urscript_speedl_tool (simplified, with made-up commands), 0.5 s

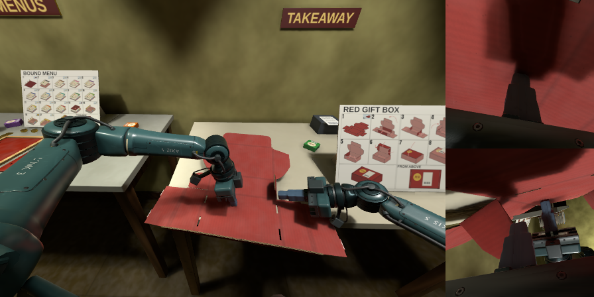R 187 403 344, -86 38 34, -36 2 -93, 0. L 35 437 344, 25 97 -2, 13 -2 99, 0. Base. Head 17 34. Camera 454, 0 56 83, 100 0 0

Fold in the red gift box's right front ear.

right: speedl(in_tool([0.078, 0.105, -0.171, -0.30, 0.11, -0.14]), a=5)
right: rq_move(255)
left: speedl(in_tool([0.000, 0.000, 0.000, 0.00, 0.00, 0.00]), a=5)
left: rq_move(255)
set_base([0.000, 0.000, 0.000])
set_head([0.00, 0.00])
